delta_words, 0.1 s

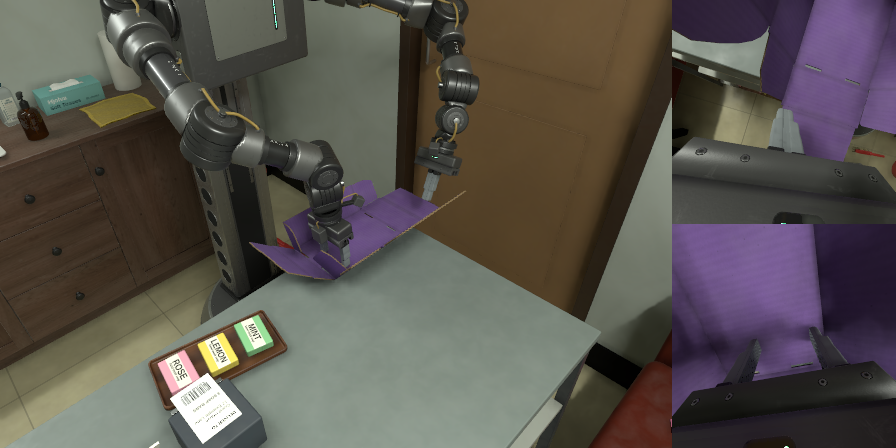R -42 813 932, 7 99 7, 68 0 -73, 68. L 209 757 1094, -29 90 -34, -74 1 67, 0. Base. Camera 1609, -3 61 79, 100 5 0

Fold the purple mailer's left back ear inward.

R left 1 down 7 near 1 tipaway 0 open 1 L right 23 down 9 near 22 cw 4 tipleft 1 open 1 B500500500
